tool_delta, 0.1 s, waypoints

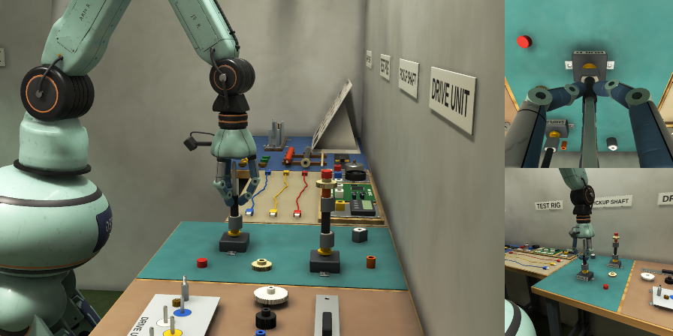R -40 321 1229, 0 100 -1, 60 0 80, 11, tips 0 -12 146, 12 7 146, -12 8 146. Base. Camera 1230, 0 20 98, 100 0 0

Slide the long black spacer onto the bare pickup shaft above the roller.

R500500500500499500489t500502499i497498498m503498498 B500500500
